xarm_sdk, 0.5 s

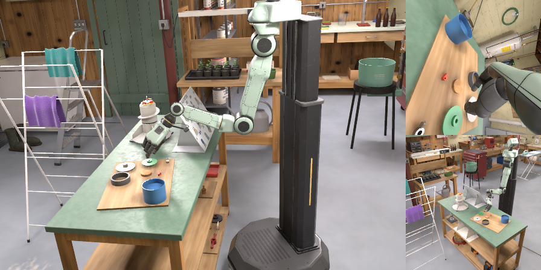R 644 -138 105, 35 -35 -87, 73 68 2, 21, tips 20 28 149, 20 84 150, 8 52 89, -13 48 80. Base. Camera 888 1737 982, -25 -89 -39, -95 30 -7
arm.set_servo_cartesian([644.4, -137.6, 105.5, 178.9, 29.5, 132.3])
arm.set_gripper_position(152)
arm.move_thumb(19.5, 28.4, 149.0)
arm.move_index(20.3, 83.9, 150.5)
arm.move_middle(8.4, 52.5, 89.3)
arm.move_ring(-13.2, 48.5, 79.5)
base.move(0.0, 0.0, 0.0)

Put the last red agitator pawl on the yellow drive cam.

arm.set_servo_cartesian([623.9, -71.5, 72.3, 180.0, 34.7, 146.5])
arm.set_gripper_position(153)
arm.move_thumb(19.6, 28.4, 149.0)
arm.move_index(20.2, 83.9, 150.5)
arm.move_middle(8.3, 52.6, 89.4)
arm.move_ring(-13.2, 48.4, 78.9)
base.move(0.1, 0.0, 0.0)
